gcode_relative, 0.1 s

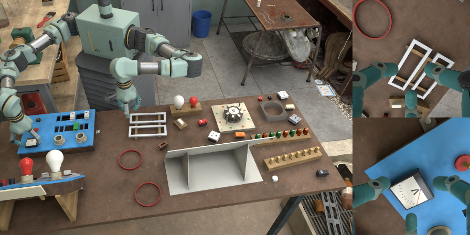R 628 -117 880, 0 1 -100, -87 50 0, 66, tips 0 -40 146, 35 21 147, -36 21 147. L 391 287 1000, 1 0 -100, -9 -100 0, 42, tips 0 29 147, 25 -14 147, -25 -15 147. Base. Camera 1139 800 1903, -64 -24 -73, -36 93 1

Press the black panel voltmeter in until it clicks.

T1 G91 G1 X0.0 Y0.0 Z0.0 A0.0 B0.0 C0.0 S65.5
